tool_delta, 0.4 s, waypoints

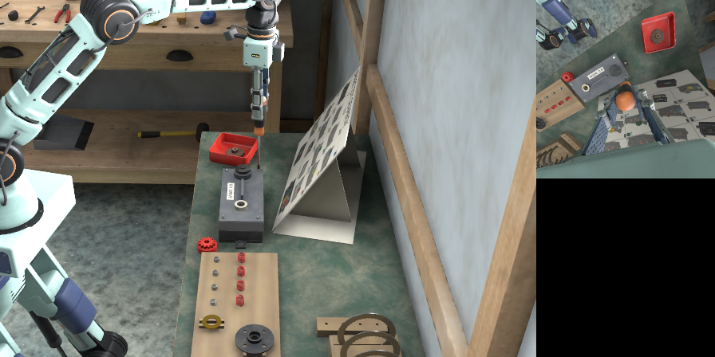R 1 805 1499, 0 100 -1, 25 1 97, 32. Base. Camera 1051, 1 56 83, 100 -3 0

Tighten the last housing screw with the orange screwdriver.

R498499504500501584491 B500500500
